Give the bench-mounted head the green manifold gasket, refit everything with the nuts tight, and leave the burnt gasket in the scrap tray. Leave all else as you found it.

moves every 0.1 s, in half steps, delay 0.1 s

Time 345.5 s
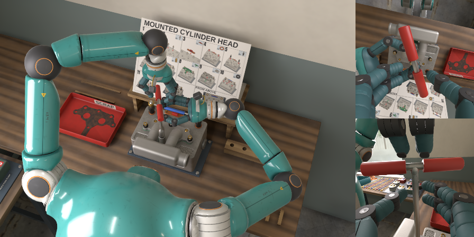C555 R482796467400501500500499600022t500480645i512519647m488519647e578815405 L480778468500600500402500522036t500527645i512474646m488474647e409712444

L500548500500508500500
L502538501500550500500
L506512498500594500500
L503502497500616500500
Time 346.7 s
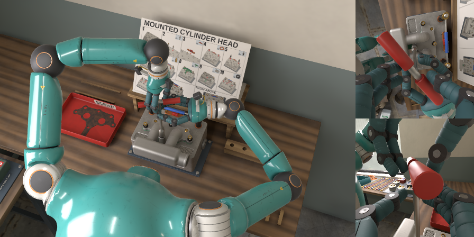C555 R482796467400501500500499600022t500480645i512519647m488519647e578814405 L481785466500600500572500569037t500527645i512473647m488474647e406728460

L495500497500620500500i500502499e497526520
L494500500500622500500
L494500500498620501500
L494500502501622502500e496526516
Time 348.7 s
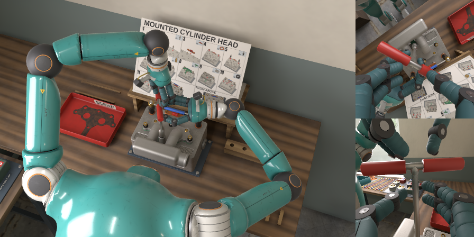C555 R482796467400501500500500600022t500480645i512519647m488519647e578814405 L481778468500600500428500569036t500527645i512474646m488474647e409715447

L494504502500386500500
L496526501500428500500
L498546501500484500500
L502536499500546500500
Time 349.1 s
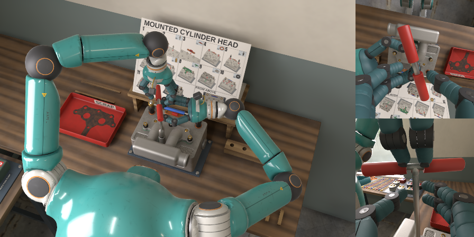C555 R482796467400501500500499600022t500480645i512519647m488519647e578814405 L480783468500600500403500524036t500527645i512474646m488474647e410713445

L504512499500596500500
L505500496500618500500
L503500495500622500500e495524526
L503500495500622500500
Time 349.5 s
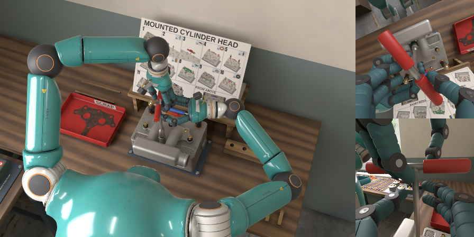C555 R482796467400501500500499600022t500480645i512519647m488519647e578814405 L481785468500600500448500585037t500527645i512473646m488474647e408719451

L502500493500622500500
L500498494500620500500
L499500496500620500500i500501500
L497500497500620500500e496526522
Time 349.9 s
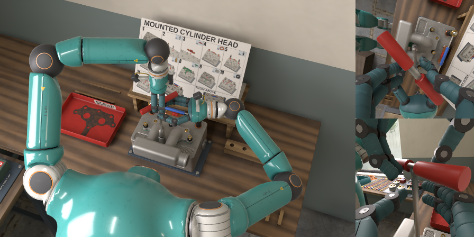C555 R482796467400501500500499600022t500480645i512519647m488519647e578814406 L481785466500600500545500589037t500527645i512473647m488474647e406725457

L496500495500620500500
L496500495501622502500
L495502497501622502500
L496500499498620501500i500502500e495526518
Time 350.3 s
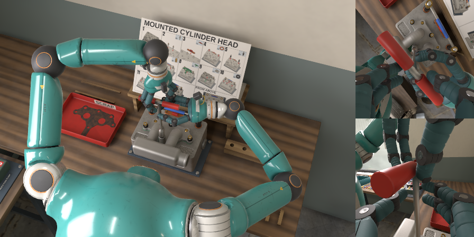C555 R482796467400501500500499600022t500480645i512519647m488519647e578814405 L480785466500600500595500531037t500527645i512473647m488474647e405731462

L494500500498620501500
L494500502500622500500
L494500502500614500500
L496500501500572500500
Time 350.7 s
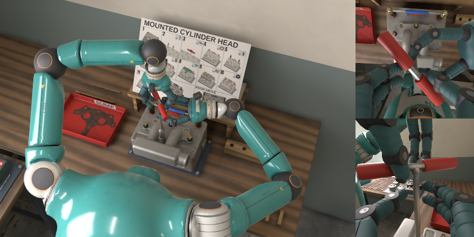C555 R482796467400501500500499600022t500480645i512519647m488519647e578814405 L479785466500600500585500447037t500527645i512474647m488474647e405738466

hold
L500500500500504500500
Lt500500501
hold
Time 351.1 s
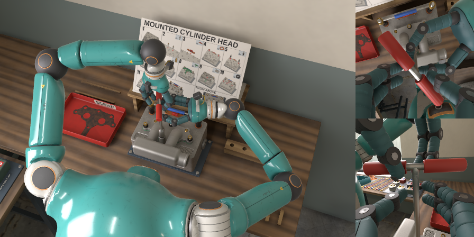C555 R482796467400501500500499600022t500480645i512519647m488519647e578814405 L478785466500600500578500437036t500527646i512474647m488474647e404738467

L500500500500492500500
L504498499500450500500e503480489
L505494496500404500500
L506478498500382500500t500500499i500499500
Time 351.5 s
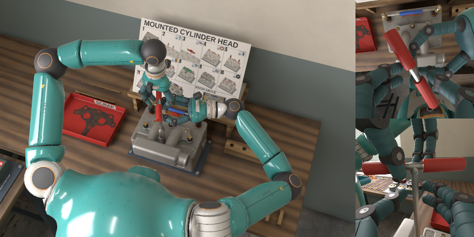C555 R482796467400501500500500600022t500480645i512519647m488519647e578815405 L479785466500600500595500469036t500527646i512475647m488474647e405735465

L506466500500380500500
L506470500500380500500e506460471
L506482500500380500500e504460470
L505490503500378500500
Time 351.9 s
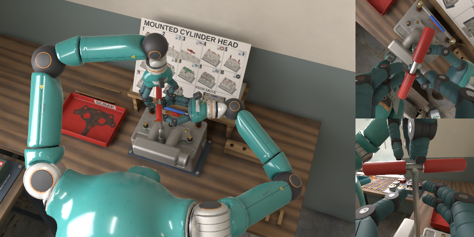C555 R482796467400501500500499600022t500480645i512519647m488519647e578814405 L480779466500600500584500555037t500527645i512474647m488474647e406727459

L504498505500378500500
L504498505502378499500
L502500506502380499500
L500500506500380500500e502472472
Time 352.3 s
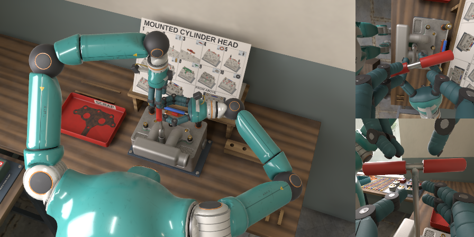C555 R482796467400501500500499600022t500480645i512519647m488519647e578815406 L481778467500600500509500600037t500527645i512474647m488474647e407721454

L497500505500380500500
L497498505500378500500
L497502505500378500500
L497500503500380500500e506470463
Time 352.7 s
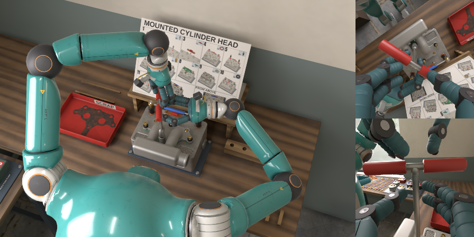C555 R482796467400501500500499600022t500480645i512519647m488519647e578815405 L480778468500600500427500569037t500527645i512474647m488474647e408716448

L496504501500388500500
L496524501502430499500
L499546502500482500500
L502536501500540500500
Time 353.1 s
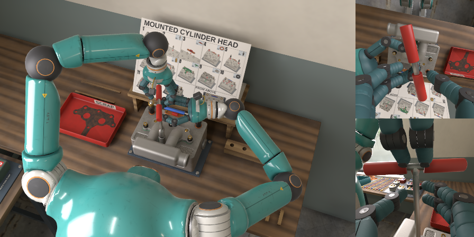C555 R482796467400501500500499600022t500480645i512519647m488519647e578814405 L480783468500600500403500524037t500527645i512474647m488474647e410713444

L504514499500582500500
L503500497500600500500
L503500495500602500500
L503500495500604500500
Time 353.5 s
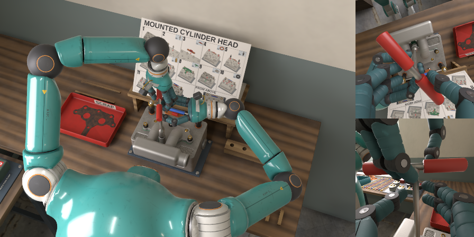C555 R482796467400501500500499600022t500480645i512519647m488519647e578814405 L481785468500600500439500579037t500528645i512473647m488474647e408718450

L503500495500604500500e494522523
L501500496500604500500t500499500
L501500496500604500500i500501500
L499498496500604500500
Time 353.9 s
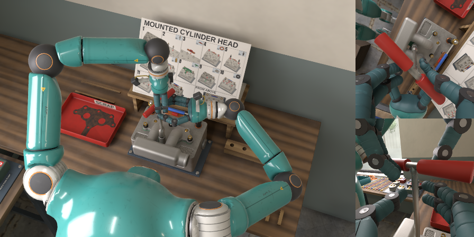C555 R482796467400501500500499600022t500480645i512519647m488519647e578815406 L481785467500600500511500599038t500528646i512472647m488474647e406723456

L499500496501604502500i500502499e497520520
L496500495501604502500t500498500i500503499
L496500495498604501500
L495498497498604501500i500504499
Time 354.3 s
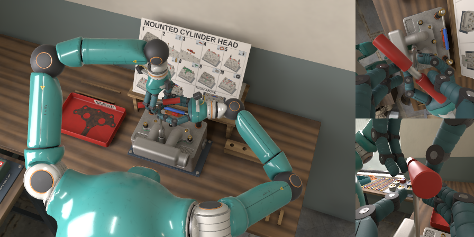C555 R482796467400501500500499600022t500480645i512519647m488519647e578815406 L480785466500600500577500563039t500529646i512471647m488474647e405729460

L495498497500602500500t500497499i500505499e498518513
L496498499500596500500t500496499
L496498499500586500500t500495499i500507498
L498500501500570500500i500505499m500501500
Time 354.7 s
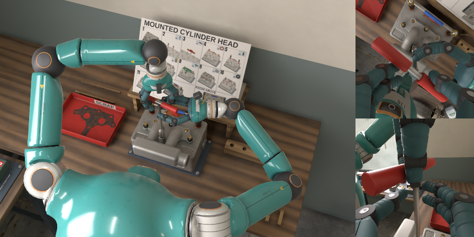C555 R482796467400501500500499600022t500480645i512519647m488519647e578814405 L479785465500600499600500501042t500531646i512469647m488474647e405733463

L498498501502554499500t500490498i500509498m500506499
L498498501500538500500t500484495i500514496m500511497
L498498501501524502500t500481494i500518495m500512496
L500498500501514502500t500483495i500516496m500508498
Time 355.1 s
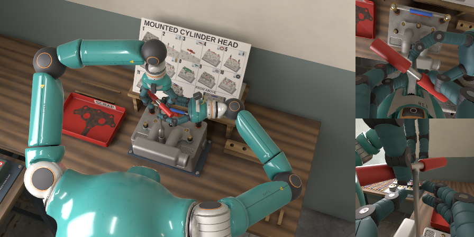C555 R482796467400501500500499600022t500480645i512519647m488519647e578815405 L479785466500600500597500474036t500529646i512468647m488483644e405735465

Lt500486496i500515496m500502499
Lt500489497i500514497m500498501
Lt500491498i500513498m500496502
L498498501502500499500t500493499i500511498m500495502
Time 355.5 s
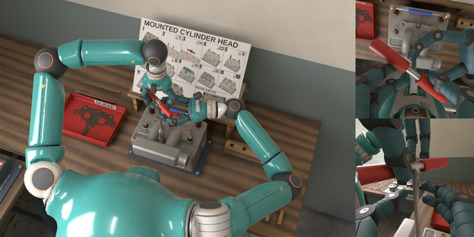C555 R482796467400501500500499600022t500480645i512519647m488519647e578814405 L479785466500600500596500474036t500528646i512467648m488483645e405735465

L498498501502472499500t500494499
L497498503500440500500i500510498m500497501
L497498503499424498500t500496499i500507499m500497501e492478486
L499500502499418498500t500497499i500505499m500499500
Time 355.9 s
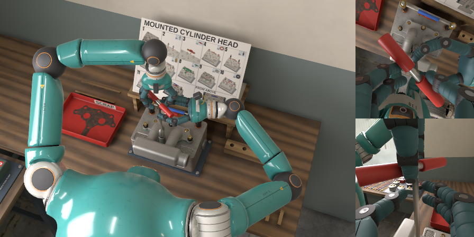C555 R482796467400501500500499600022t500480645i512519647m488519647e578814405 L479785466500600500599500512029t500524645i512475646m488480646e404732463

L499500502500418500500t500500499i500501500m500497500
L499500502500422500500t500504501i500498501m500495501
L499500502500450500500t500504501m500495501
hold
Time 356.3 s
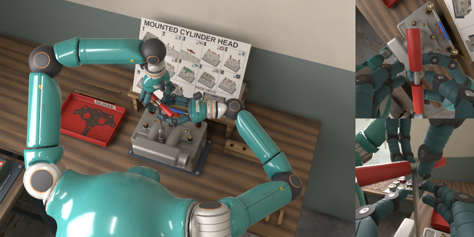C555 R482796467400501500500499600022t500480645i512519647m488519647e578815405 L478785467500600500580500560034t500526645i512475647m488476647e404729460

hold
hold
Lt500495500i500506500m500505500
hold
Lt500495500i500506500m500505500
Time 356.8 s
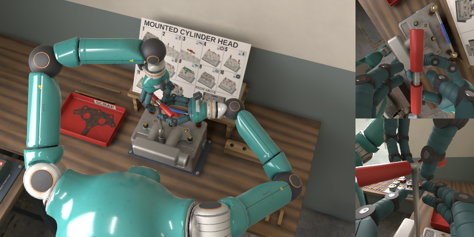C555 R482796467400501500500499600022t500480645i512519647m488519647e578815405 L478785467500600500580500560029t500524645i512478647m488477647e404729460

Lt500495500i500506500m500505500
Lt500495500i500506500m500505500
Lt500495500i500506500m500505500
Lt500495500i500506500m500505500
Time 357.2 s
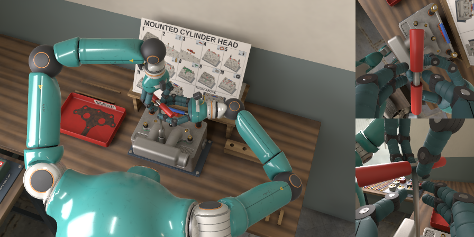C555 R482796467400501500500499600022t500480645i512519647m488519647e578815405 L478785467500600500580500560017t500518645i512484647m488483647e404729460

Lt500495500i500506500m500505500
Lt500495500i500506500m500505500
Lt500501500i500501499m500506500
Lt500501500m500506500
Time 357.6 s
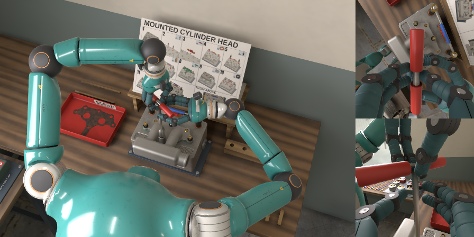C555 R482796467400501500500499600022t500480645i512519647m488519647e578814405 L478785467500600500580500560011t500515646i512487648m488488647e404729460

Lm500506500
Lt500493498i500506499m500502499
Lt500487495i500510497m500505497
Lt500483493i500513495m500508495
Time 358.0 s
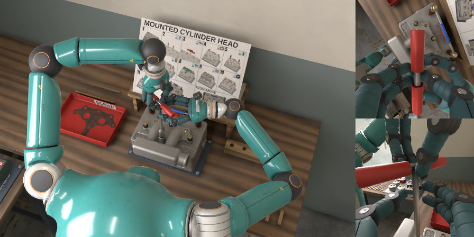C555 R482796467400501500500499600022t500480645i512519647m488519647e578815405 L478785467500600500580500560009t500515646i512488647m488490647e404729460

Li500513495m500509495
Li500514495m500510496
Lm500509496
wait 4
L500496500
hold
hold
R499494498500504500500 L502484499t500484493i500515493m500510496
R499486498500510500500e505506488 L502470499
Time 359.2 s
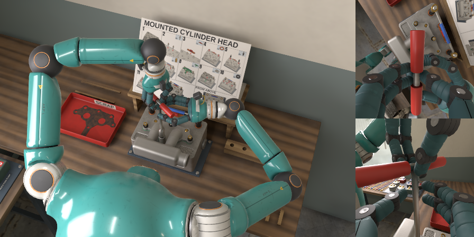C555 R482796467400501500500499600022t500480645i512519647m488519647e578814405 L478785467500600500580500560007t500514645i512489647m488491646e404729460

R503472503500514500500e504506491 L503458503
R505462511501514502500e505494496 L503460512500502500500i500515493
R514472534500512500500 L512470534500514500500
R522490554498512501500 L522488556500528500500
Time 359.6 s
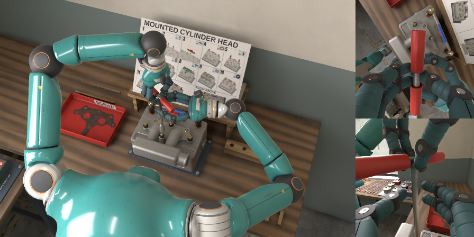C555 R483790469400500509509499600022t500480645i512519647m488519647e579813405 L479777469500600500581500559007t500514645i512489647m488491646e406727459

R525500566498512501500 L526500568500534500500
R524502564500512500500 L526502568500536500500
R520508555500514500500 L522508556502536499500
R517522543500514500500 L518522543502536499500
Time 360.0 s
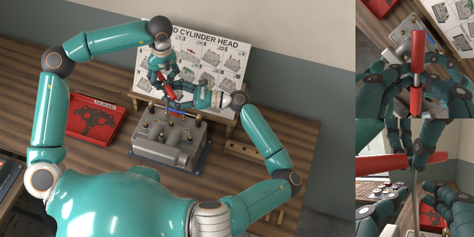C555 R488789482402500518518500598022t500480645i512519647m488519647e576813408 L485777483500600499593500537007t500514645i512489647m488491646e415733462

R509538523501514502500 L509536524500534500500e512520511
R502548506501514502500 L503546510500534500500e497518511
R499550498500514500500 L501548502502536499500
R499542496500512500500e505516476 L499542498502534499500
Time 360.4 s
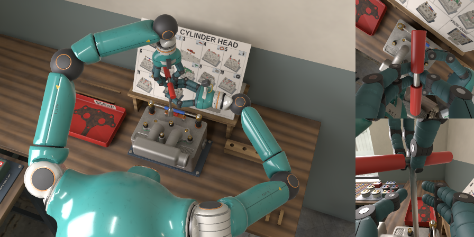C555 R490798487404500528528500596022t500480645i512519647m488519647e576818404 L486785487500600499599500511007t500514645i512489647m488491646e415738465

R499530498 L500528500500520500500
R500510500500502500500 L500508500
hold
hold
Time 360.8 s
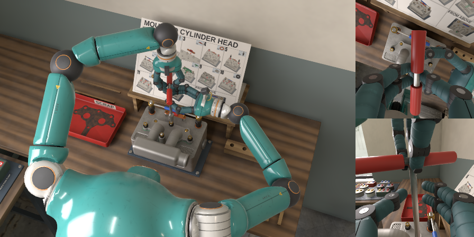C555 R490803487405500532532500595022t500480645i512519647m488519647e577820403 L486790487500600500600500498007t500514645i512489647m488491646e415740466

hold
hold
L500500500
L500500500
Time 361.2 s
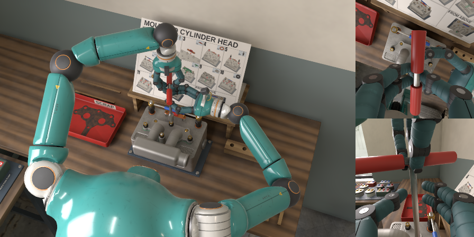C555 R489803487405500532532500595022t500480645i512519647m488519647e577820403 L486790487500600500600500499007t500514645i512489647m488491646e415740466

hold
hold
R502490499t500505500i500494500m500495500
R501482498 Li500516492m500509496
